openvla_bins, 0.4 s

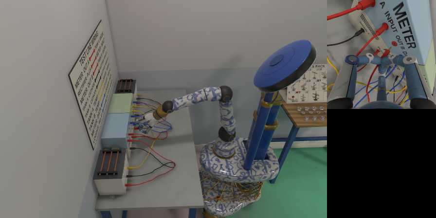R -151 121 1452, -71 53 46, -32 -83 46, 1, tips 0 -9 133, 5 3 131, -8 6 133. Base. Camera 1134, -3 -78 -63

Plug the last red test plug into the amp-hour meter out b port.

119 127 126 128 130 128 0 128 128 128 128 128 128 128 128 128 128 128 128
